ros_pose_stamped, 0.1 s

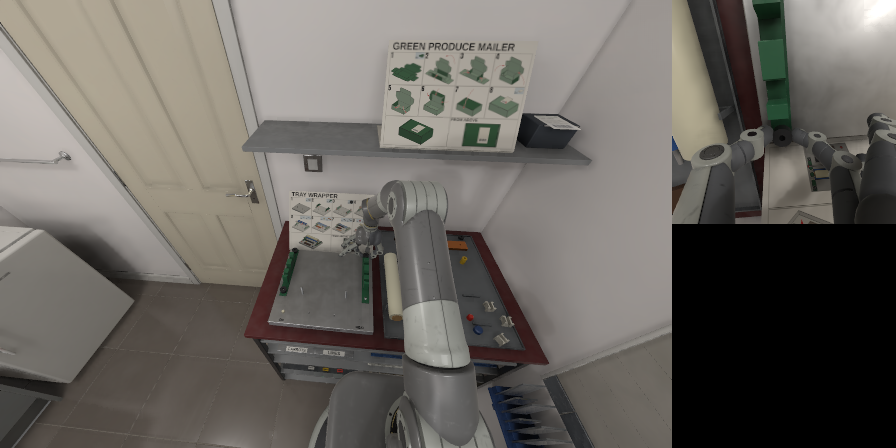R 688 93 65, -2 2 -100, 13 99 1, 22, tips 0 -26 175, 30 112 167, 0 19 177, -30 112 167. Base. Camera 22 165 892, 72 7 -69, 10 -99 0
pose: {position: {x: 0.6875, y: 0.0931, z: 0.0646}, orientation: {x: -0.066, y: -0.998, z: -0.008, w: 0.008}}
gripper: {position: 0.0218}
thumb: {thumb_x: 0.0000, thumb_y: -0.0257, thumb_z: 0.1750}
index: {index_x: 0.0303, index_y: 0.1119, index_z: 0.1673}
middle: {middle_x: 0.0000, middle_y: 0.0193, middle_z: 0.1768}
ring: {ring_x: -0.0303, ring_y: 0.1118, ring_z: 0.1670}
base: {forward: 0.0000, left: 0.0000, turn_left: 0.000}

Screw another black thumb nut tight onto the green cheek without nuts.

pose: {position: {x: 0.6877, y: 0.0922, z: 0.0654}, orientation: {x: -0.122, y: -0.992, z: -0.008, w: 0.008}}
gripper: {position: 0.0202}
thumb: {thumb_x: 0.0000, thumb_y: -0.0268, thumb_z: 0.1750}
index: {index_x: 0.0303, index_y: 0.1169, index_z: 0.1633}
middle: {middle_x: 0.0000, middle_y: 0.0203, middle_z: 0.1768}
ring: {ring_x: -0.0303, ring_y: 0.1168, ring_z: 0.1630}
